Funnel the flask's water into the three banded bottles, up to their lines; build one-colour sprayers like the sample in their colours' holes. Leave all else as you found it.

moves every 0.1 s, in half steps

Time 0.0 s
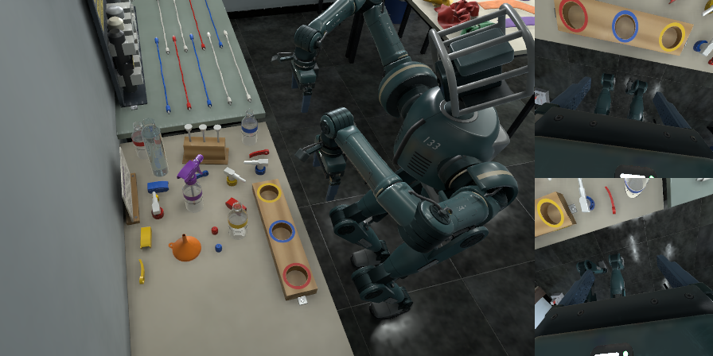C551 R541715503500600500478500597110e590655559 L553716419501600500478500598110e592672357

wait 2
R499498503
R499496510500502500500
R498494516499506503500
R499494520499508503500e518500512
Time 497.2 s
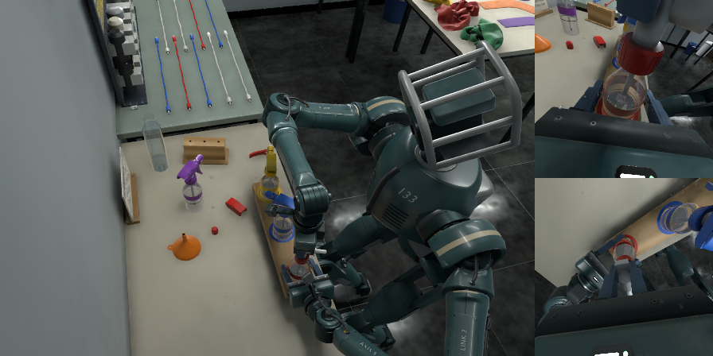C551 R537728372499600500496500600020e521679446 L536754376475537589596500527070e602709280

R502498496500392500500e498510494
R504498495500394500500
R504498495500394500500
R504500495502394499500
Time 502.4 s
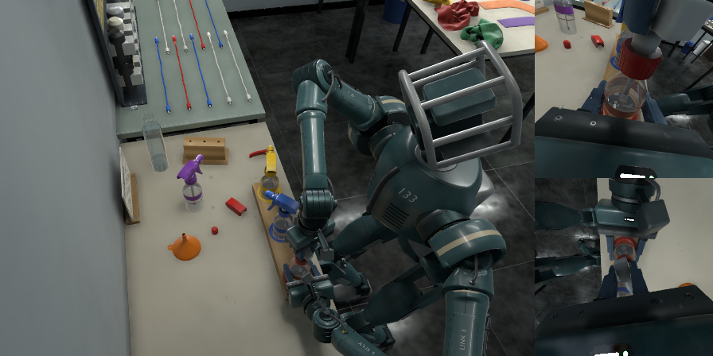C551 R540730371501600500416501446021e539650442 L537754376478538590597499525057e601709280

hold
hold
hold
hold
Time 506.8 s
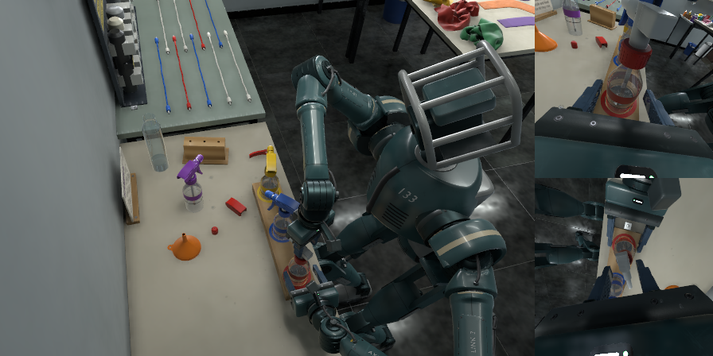C551 R539723371500600500426500433042e539649444 L538751370475537589596500527073e608707278

R482458555500446500500 L511444452
R471482587500416500500 L507440474
R463496607500400500500 L502462492
R462500609501394502500
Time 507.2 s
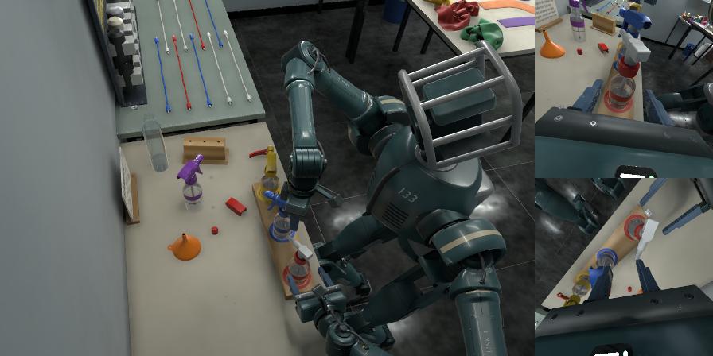C551 R534717388500600499471499404042e533651463 L540741363475537589596500527073e615703276

R462502609501390502500
R463502611501390502500
R463502611503392501500
R462500609503392501500e510548602
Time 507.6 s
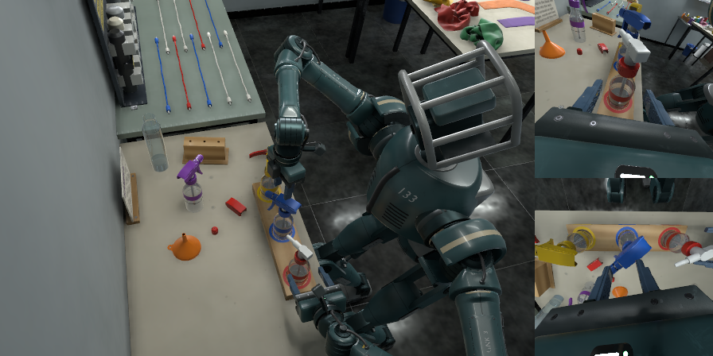C551 R524717414500600500557500418042e530663487 L540741363475537589596500527073e615703276

R462500609502390499500e519548598
R463502611500390500500e526552593
R464502608500392500500
R465500605501394502500
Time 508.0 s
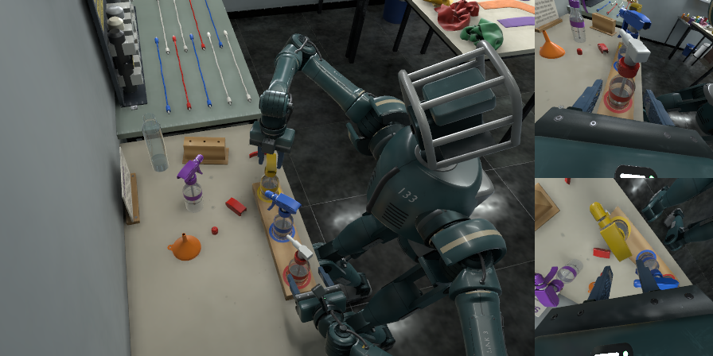C551 R517717434500600499597499474042e535674507 L540741363475537589596500527073e615703276

R465500605501396502500
R465502605501396502500
R465502603501398502500e543532550
R468504596502398499500
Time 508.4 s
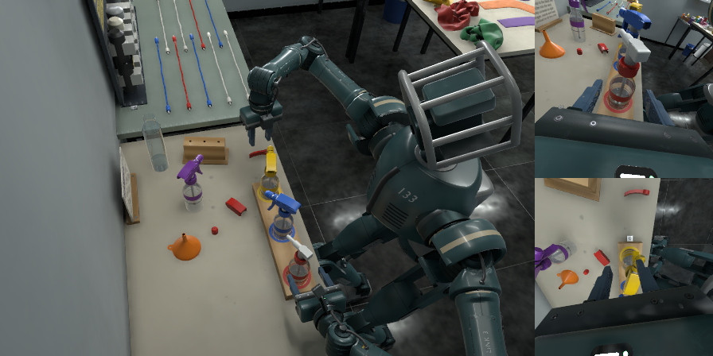C551 R508717459500600499583501556042e544683521 L540741363475537589596500527073e615703276

R472520581502396499500
R477546566501392502500
R486572541501394502500
R494588516501400502500
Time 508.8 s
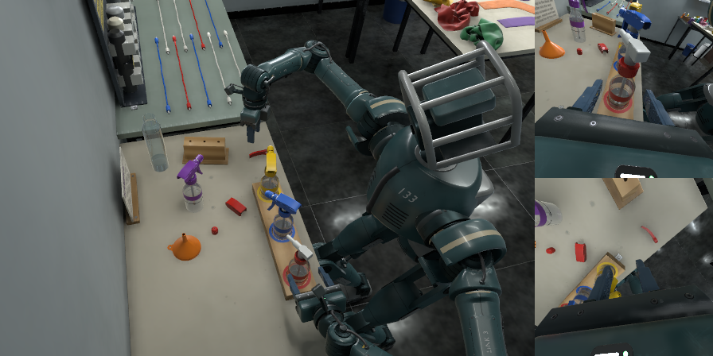C551 R504726471500600500530500595042e550691528 L540741363475537589596500527073e615703276

R498578504500420500500
R500554500500446500500
R500526500500472500500
R500508500
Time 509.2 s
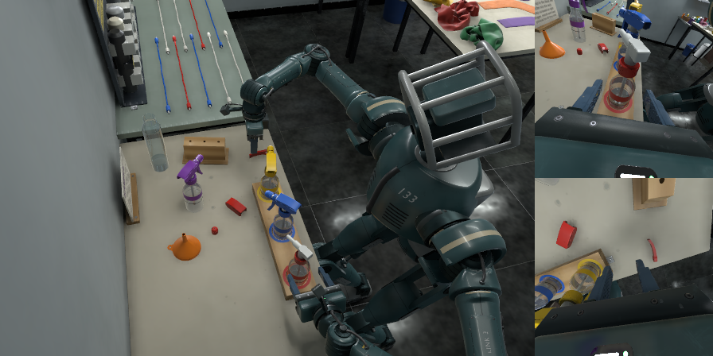C551 R504739471501600500486500599042e551695529 L540741363475537589596500527073e615703276

hold
hold
hold
Re504490502 L500498500
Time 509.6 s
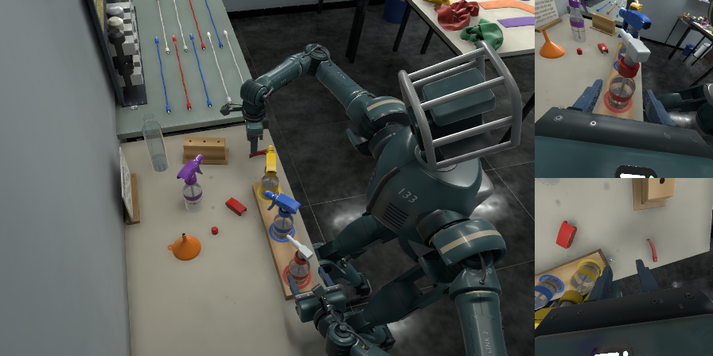C551 R504739471500600500487500599042e552695529 L540741363475537589596500527073e615703276

R500490500e503482501 L500490500e500488500
R500476500e500476500 L500476500e500476500
R500462500e500468500 L500462500e501464502
R500452500e500460500 L500452500e503458501
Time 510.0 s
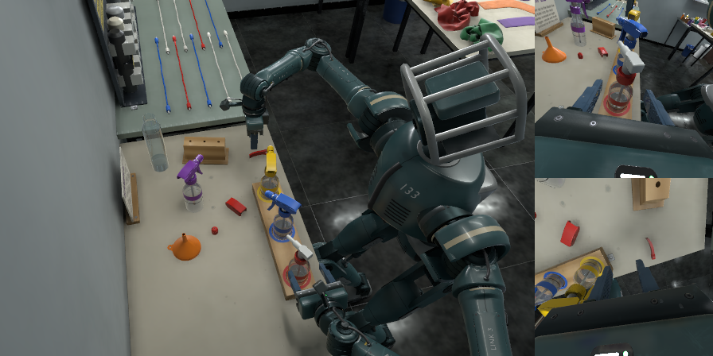C551 R504733471500600500487500599042e552689529 L540735363475537589596500527073e615698276

R500454500e500460500 L500454500e503460501
R500456500e500458500 L500458500e502460499
R500460500e500460500 L500460500e502460499
R500464500e500462500 L500462500e500462500
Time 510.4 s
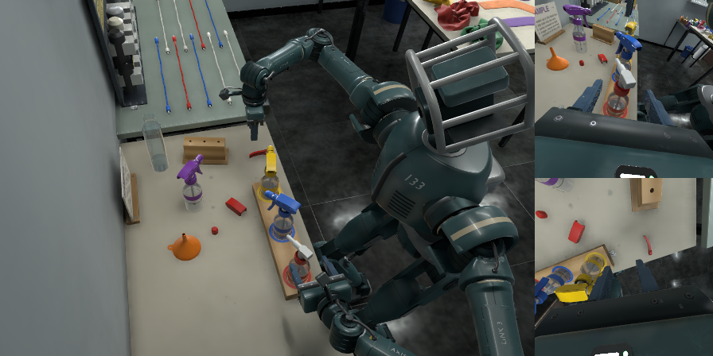C551 R504723471500600500487500599042e552681529 L540725363475537589596500527073e616690276

R500464500e500464500 L500464500e500462500
R500466500e500464500 L499466498e500464500
R502466499e500464500 L500466500e500464500
R502464499e500462500 L500464500e500462500
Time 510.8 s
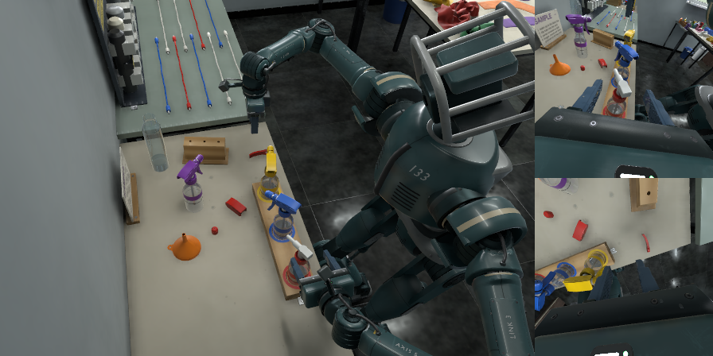C551 R504716471501600500487500599042e552673529 L540718363475537589596500527073e616682276

R500460500e500460500 L500462500e500460500
R500462500e500460500 L500464500e500460500
R500472500e501462502 L500472500e498464501
L500486500
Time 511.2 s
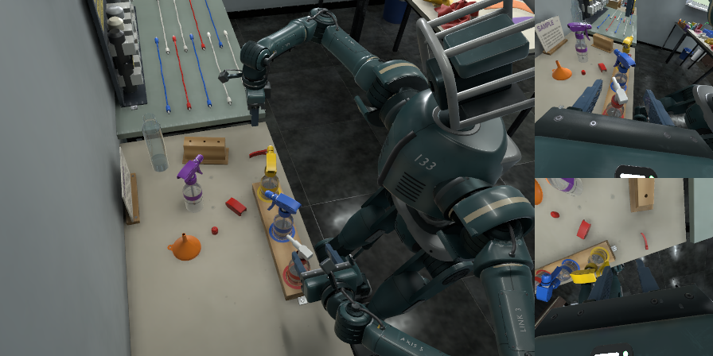C551 R504708471500600500487500599042e552664529 L540711363475537589596500527073e615673276

hold
hold
hold
hold
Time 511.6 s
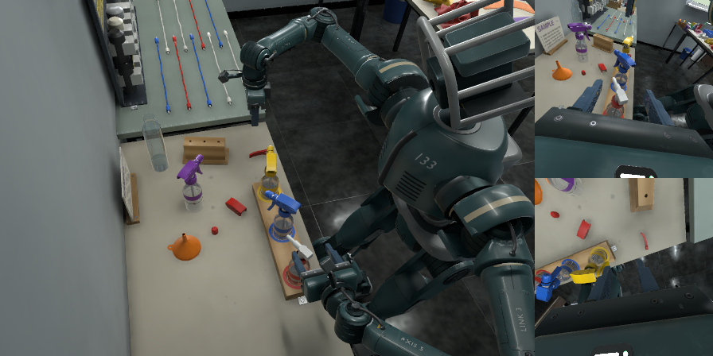C551 R504709471500600500487500599042e552664529 L540711363475537589596500527073e615673276

hold
hold
B497496500
B492488500
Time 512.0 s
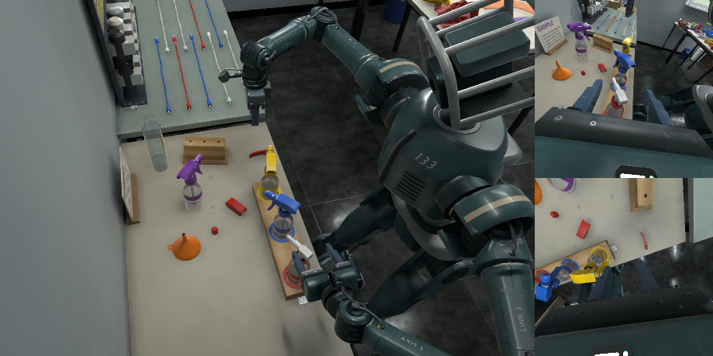C551 R505709472501600500487500599042e552664530 L540711364475537589596500527073e616673277

B487479500
R501500504 L501498504 B482473500
B480471500
B480471500
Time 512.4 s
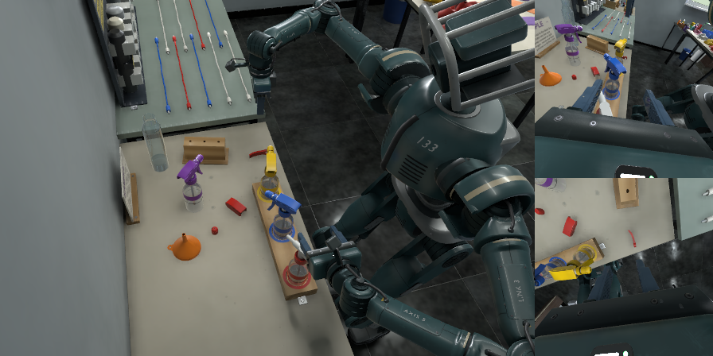C551 R508709484501600500487500599042e556664541 L544711376475537589596500527073e619673289

B483474500
B487480500
B492489500
hold
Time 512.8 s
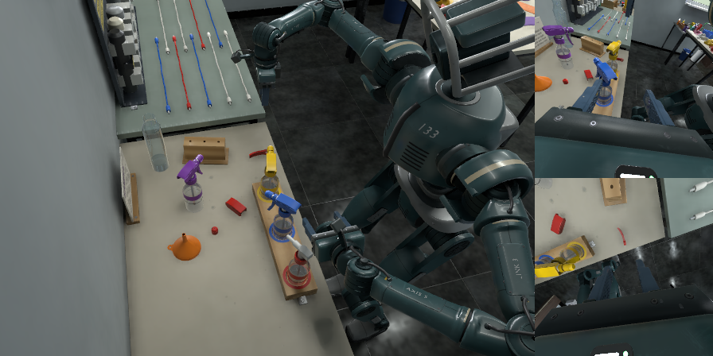C551 R512709494500600500487500599042e559664552 L547711386475537589596500527073e623673299

hold
hold
hold
hold
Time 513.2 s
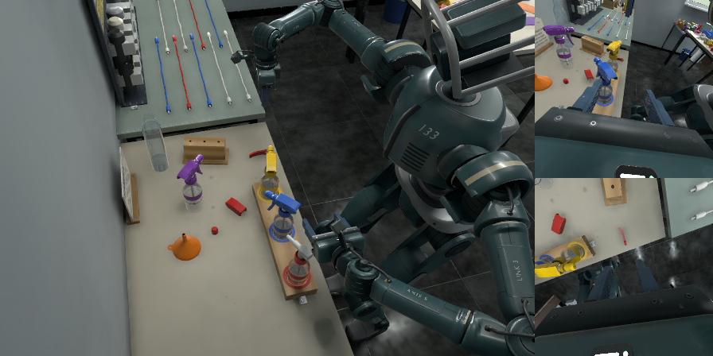C551 R512709493500600500487500599042e559664551 L547711385475537589596500527073e623673299

hold
hold
hold
hold
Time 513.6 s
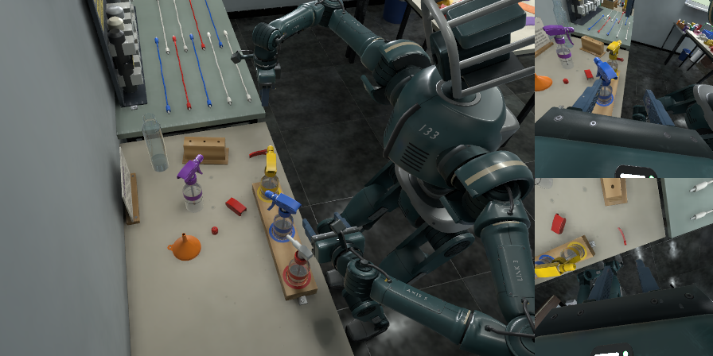C551 R512709494500600500487500599042e559664551 L547711386475537589596500527073e623673299

hold
hold
hold
hold
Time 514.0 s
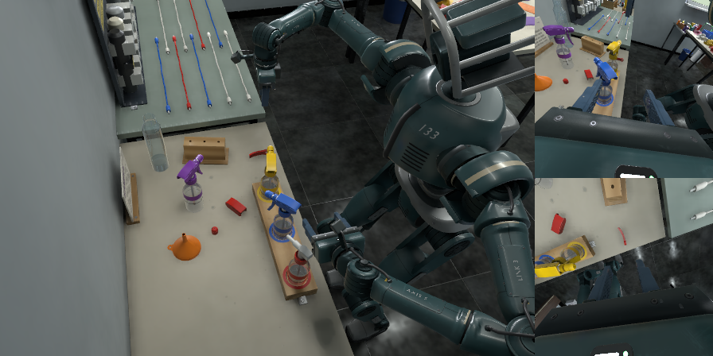C551 R512709494500600500487500599042e559664551 L547711386475537589596500527073e623673299

hold
hold
hold
hold
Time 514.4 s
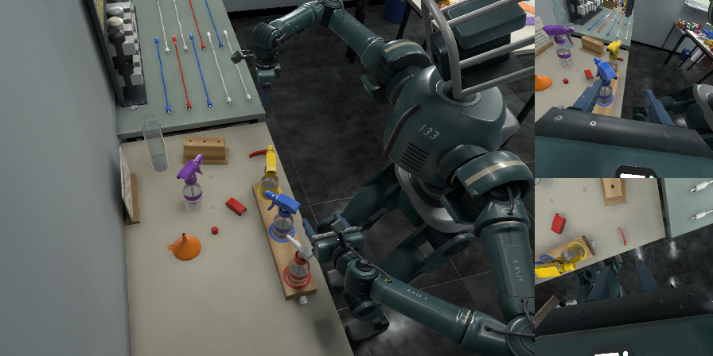C551 R512709494500600500487500599042e559664551 L547711386475537589596500527073e623673299

hold
hold
hold
hold
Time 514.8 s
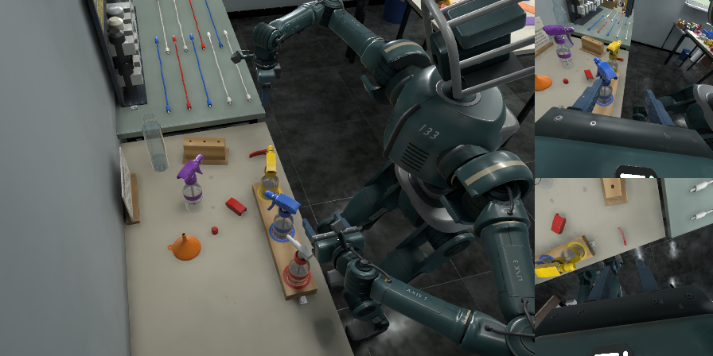C551 R512709494500600500487500599042e559664551 L547711386475537589596500527073e623673299

R500514500500500500482
R500532500
R501560502
R501586502
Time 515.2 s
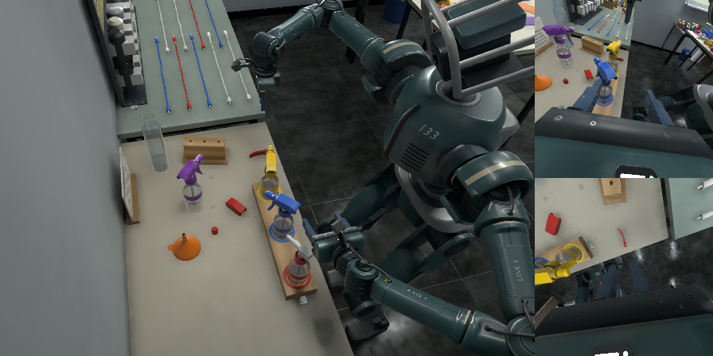C551 R512718494501600500487500599024e559665552 L547711386475537589596500527073e623673299

R498602501
R498610501501500502500
R501612502
R501612502
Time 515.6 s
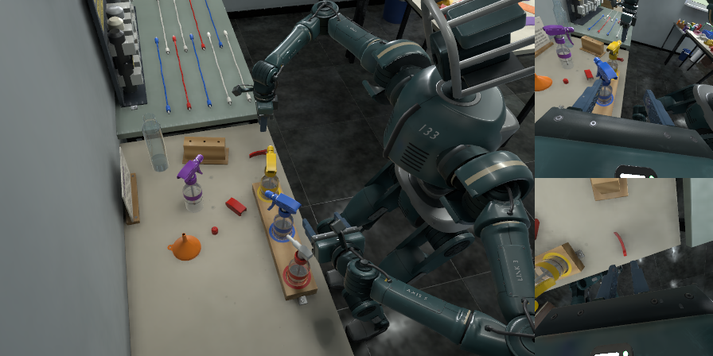C551 R512742494500600500487500599024e558670551 L547711386475537589596500527073e623673299

R501606502e479514487
R500594500e481514486
R498566501
R501542502
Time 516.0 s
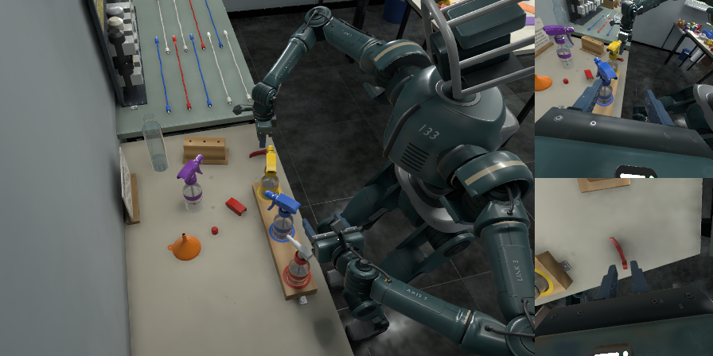C551 R512759494500600500487500599024e555674548 L547711386475537589596500527073e623673299

R500520500
hold
hold
hold
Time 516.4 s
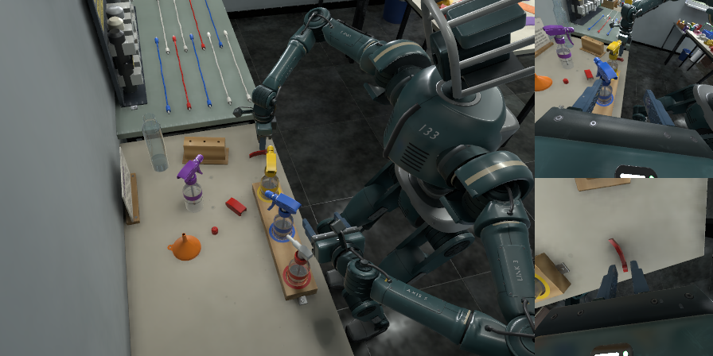C551 R512761494500600500487500599024e554675548 L547711386475537589596500527073e623673299

hold
hold
hold
hold
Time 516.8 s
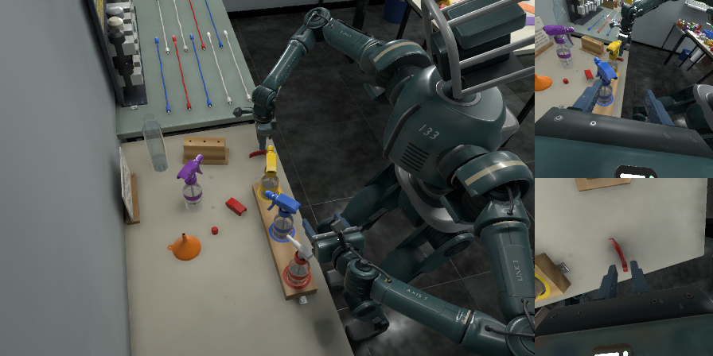C551 R512761494500600500487500599024e554675548 L547711386475537589596500527073e623673299

hold
R495516496501494502500
R491532494501488502500
R491544494502488499500
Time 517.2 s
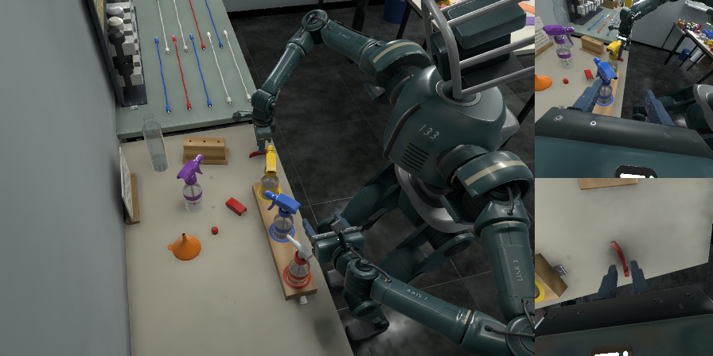C551 R510765493500600500482500598024e552676546 L547711386475537589596500527073e623673299

R494544499
R497536499500498500500
R500524500
R500512500
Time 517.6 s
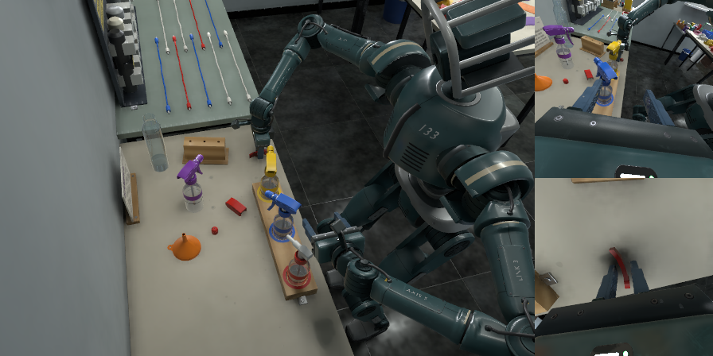C551 R510772493500600500480500598024e549678544 L547711386475537589596500527073e623673299

hold
hold
hold
R500502500500500500476
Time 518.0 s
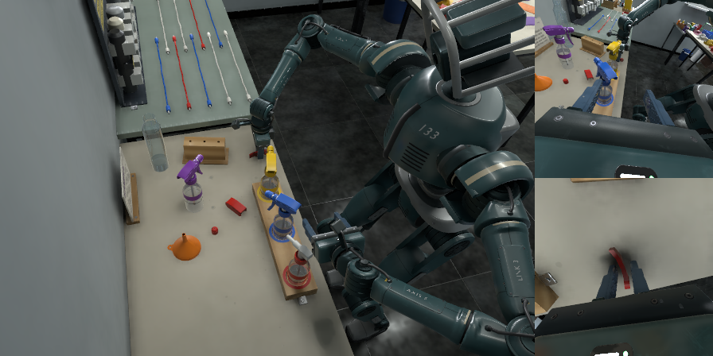C551 R510772493500600500480500598024e549678544 L547711386475537589596500527073e623673299

hold
hold
hold
hold
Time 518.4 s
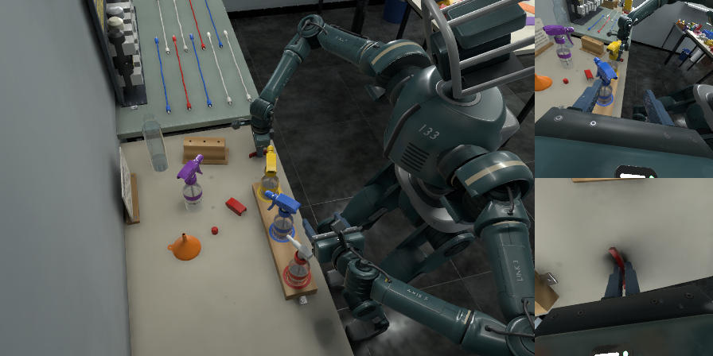C551 R510772492500600500480500598006e549679544 L547711386475537589596500527073e623673299

hold
hold
hold
hold
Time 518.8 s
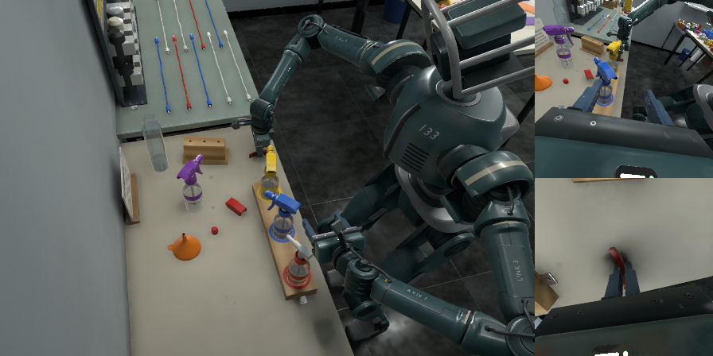C551 R510772492500600500480500598006e549679544 L547711385475537589596500527073e623673299

hold
R500484500 L499502498492504510468
R500468500 L495502496482510519500
R499458498 L493504493468522536500
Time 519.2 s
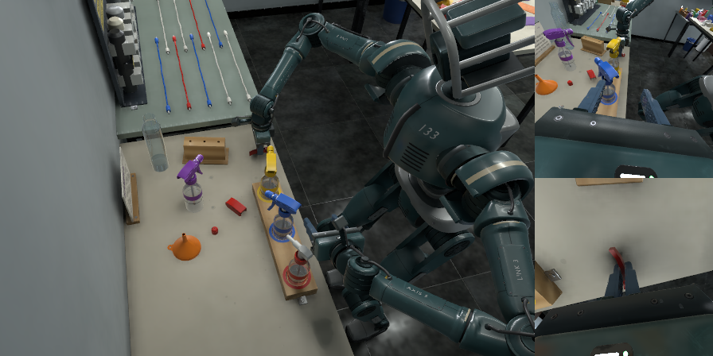C551 R510768493500600500480500598006e550677545 L547711385476543587597512521058e622672299

R500462500 L491506489457532551500
R500476500 L491508487448542556500
L490506485447548557500
L487506484447554554500
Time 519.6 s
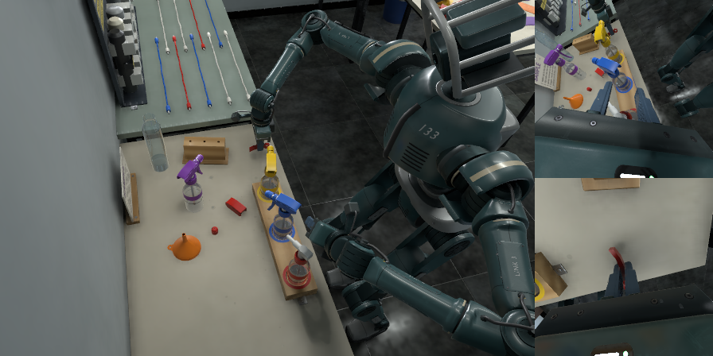C551 R510764493500600500480500598006e552676546 L545713382480564574584551479041e618669299

L487508484448558552500
L489508483447562547500
L491506482450566543500e460474512
L491506482451570538500e455468518
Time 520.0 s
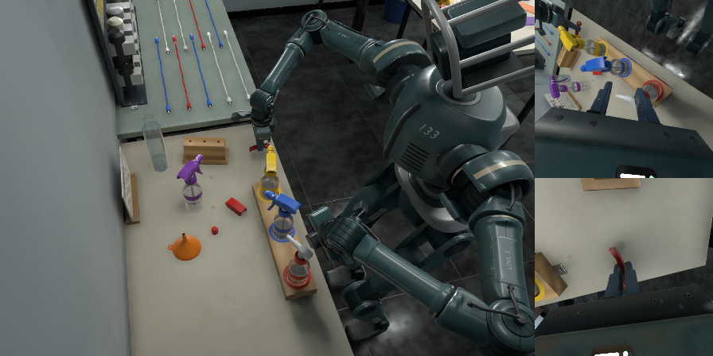C551 R510764493500600500480500598006e552676546 L542714378485583554541554427041e609664302

Re496496498 L491508482452572532500
L491510482454576528500
L492508484455580523500
R502500499 L494512484456582517500
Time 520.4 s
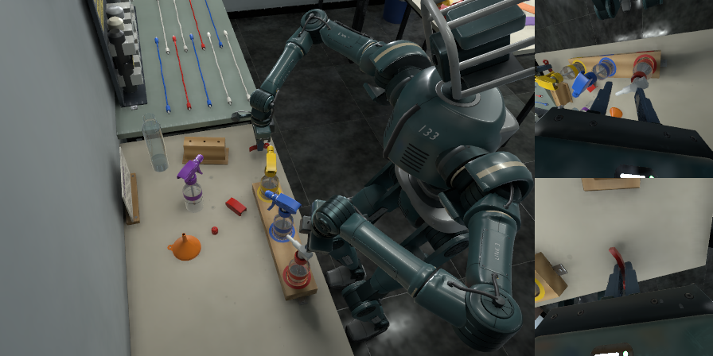C551 R510764493500600500480499598006e551675546 L541716375491594532490531406041e599659306

L493514486458582513500
L494514484463580506500
L496512486466574499500e457482529
L496508491474556498500e466482525
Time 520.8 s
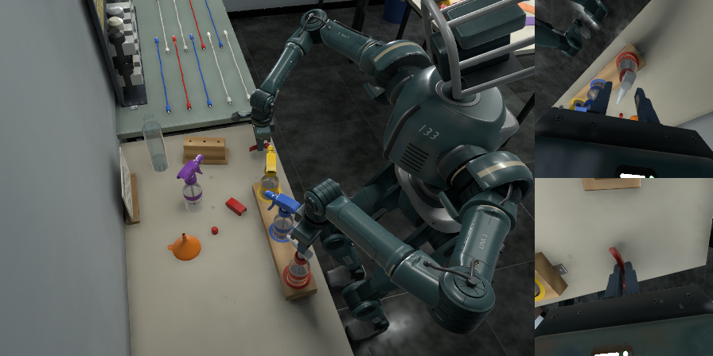C551 R510764492500600500480500598006e551675546 L539719371499600505432503426041e590656312

L498506494484536498500
L499504496493518500500
hold
hold
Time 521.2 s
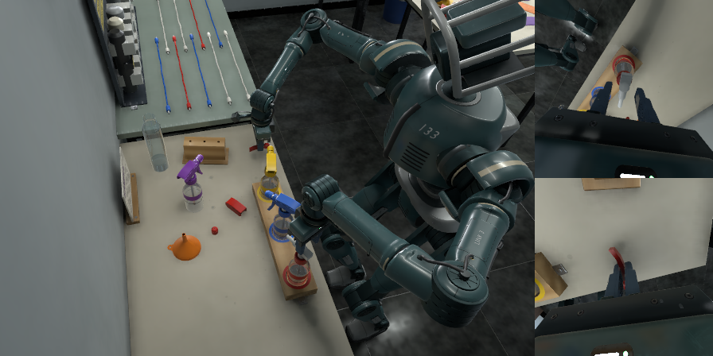C551 R510764493500600500480500598006e551674546 L539719371500600500424500435041e587655314

hold
hold
hold
hold
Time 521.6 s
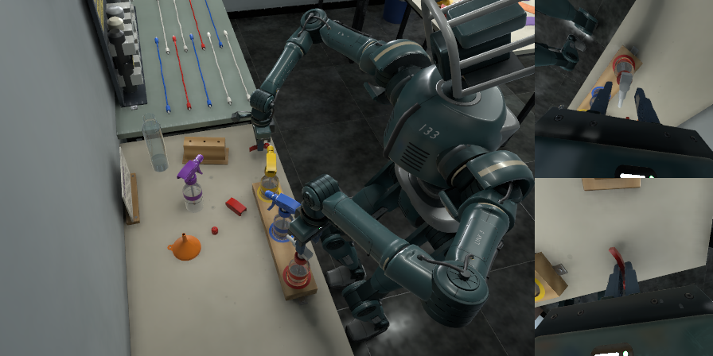C551 R510764493500600500480500598006e551674546 L539719371500600500424500435041e587655314

R499500498
hold
hold
hold
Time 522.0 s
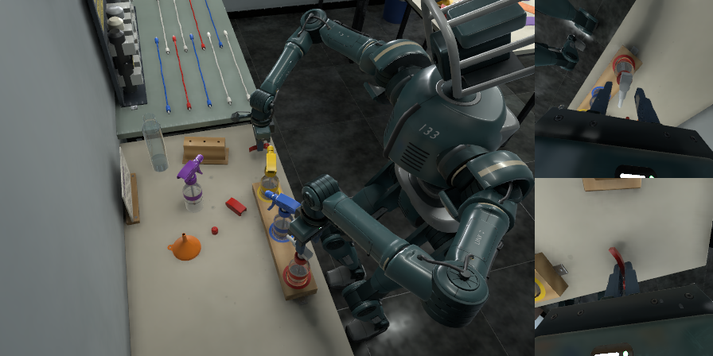C551 R510764492500600500480500598006e551674545 L539719371500600500424500435041e587655314

hold
hold
hold
hold
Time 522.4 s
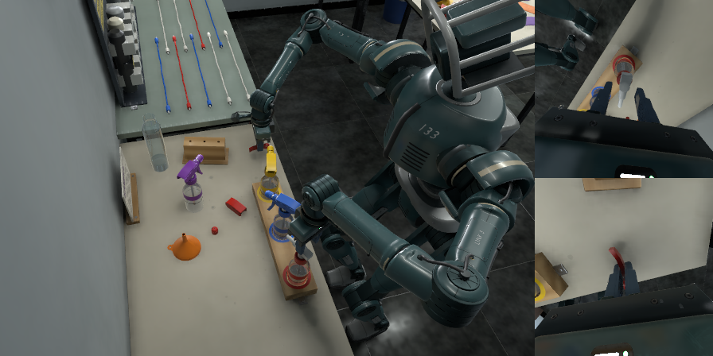C551 R510764492500600500480500598006e551674545 L539719371500600500424500435041e587655314

L499514498499496498500
L498528494499494498500
L499536496
L501536497
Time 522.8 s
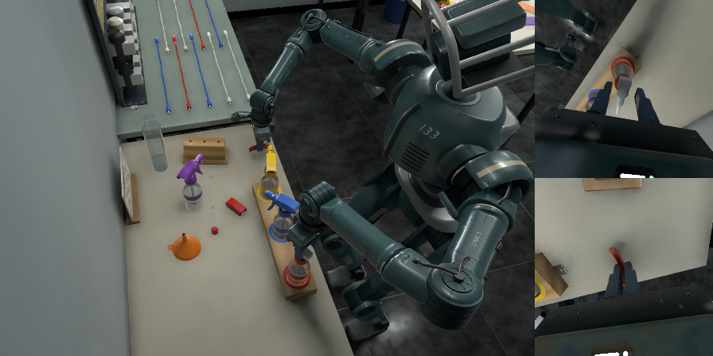C551 R510764492500600500480500598006e551674545 L539725370501600500426500433041e586657314

L500528500
L500518500
L500510500
hold
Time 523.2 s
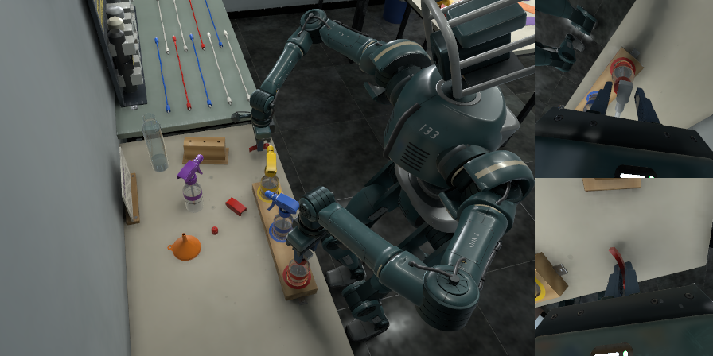C551 R510764492500600500480500598006e551674545 L539729370500600500426500433041e586659314

hold
hold
hold
L500498500500500500460
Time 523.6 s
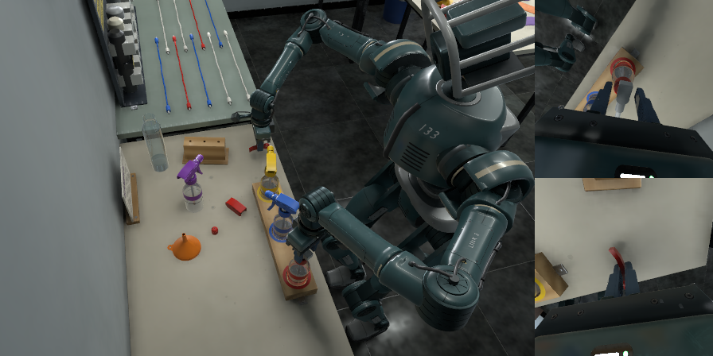C551 R510764492500600500480500598006e551674545 L539729370500600500426500433040e586659314

hold
L500500500
hold
hold
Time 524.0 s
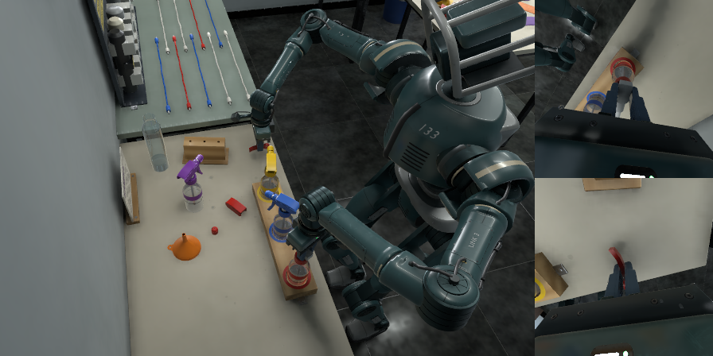C551 R510764492500600500480500598006e551674545 L539729370500600500426500433020e586659314

hold
hold
hold
hold
